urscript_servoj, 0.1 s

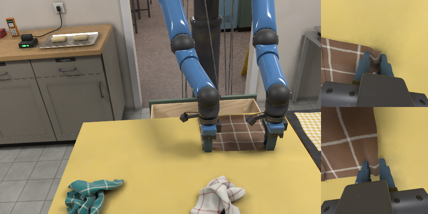R joints -13 44 40 1 -85 -76, 647 -87 813, -3 0 -100, 100 -3 -3, 21. L joints -7 44 40 0 -86 95, 655 142 813, -4 0 -100, 100 -3 -4, 21. Torso joints 681. Base. Camera 1492 -210 1547, -84 -4 -54, -1 100 -7
servoj([-0.2182, 0.7637, 0.6943, 0.0118, -1.4901, -1.3227]) # right
rq_move(197) # right
servoj([-0.1269, 0.7620, 0.6963, 0.0008, -1.4978, 1.6661]) # left
rq_move(197) # left
set_torso([0.681])
set_base([0.000, 0.000, 0.0000])

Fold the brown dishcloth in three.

servoj([-0.2182, 0.7667, 0.6874, 0.0119, -1.4867, -1.3229]) # right
rq_move(208) # right
servoj([-0.1267, 0.7664, 0.6837, 0.0008, -1.4900, 1.6660]) # left
rq_move(208) # left
set_base([0.000, 0.000, -0.0001])
